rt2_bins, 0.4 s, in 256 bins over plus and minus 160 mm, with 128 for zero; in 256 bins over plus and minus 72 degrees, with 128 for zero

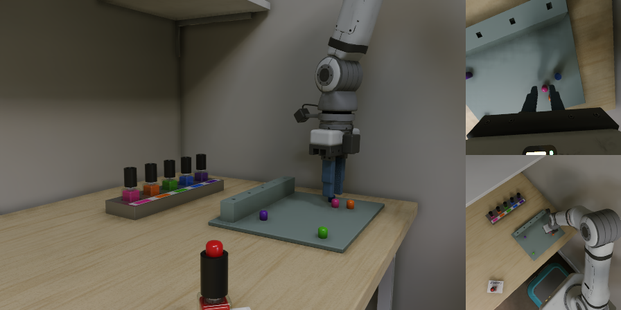R 459 -190 44, 0 0 -100, -25 -97 0, 23. Camera 239 583 225, 50 -85 -14, -86 -51 1

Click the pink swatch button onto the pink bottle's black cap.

0 125 128 127 128 128 128 201
